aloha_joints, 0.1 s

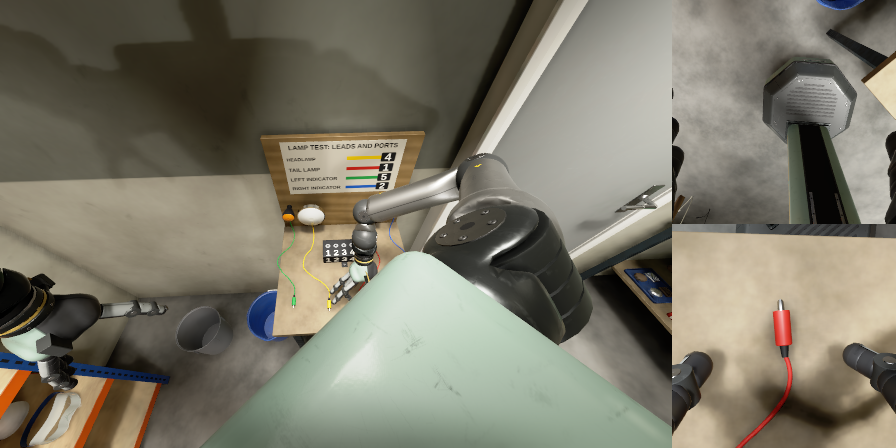R joints 37 69 -79 107 -65 -5 65, 253 -317 874, -32 26 -91, 57 82 4, 83, tips 0 -55 145, 23 102 129, 0 45 146, -23 102 129. L joints 119 39 -114 121 -74 16 -100, 451 179 1184, 0 0 -100, 0 -100 0, 126, tips 0 76 145, 23 -74 147, 0 -74 147, -23 -74 147. Torso joints 914. Base. Head -43 52. Camera 109 -53 1634, 45 -43 -79, -69 -73 0
[2.075, 0.683, -1.989, 2.121, -1.295, 0.283, -1.745, 1.00, 0.000, 0.076, 0.145, 0.023, -0.074, 0.147, 0.000, -0.074, 0.147, -0.023, -0.074, 0.147, 0.651, 1.206, -1.380, 1.876, -1.129, -0.083, 1.130, 0.65, 0.000, -0.055, 0.145, 0.023, 0.102, 0.129, 0.000, 0.045, 0.146, -0.023, 0.102, 0.129, 0.914, 0.000, 0.000, 0.000, -0.758, 0.902]

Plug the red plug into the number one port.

[2.075, 0.683, -1.989, 2.121, -1.295, 0.283, -1.745, 1.00, 0.000, 0.076, 0.145, 0.023, -0.074, 0.147, 0.000, -0.074, 0.147, -0.023, -0.074, 0.147, 0.638, 1.191, -1.386, 1.847, -1.109, -0.095, 1.112, 0.51, 0.000, -0.046, 0.145, 0.023, 0.102, 0.129, 0.000, 0.034, 0.134, -0.023, 0.102, 0.129, 0.914, 0.000, 0.000, 0.000, -0.757, 0.902]
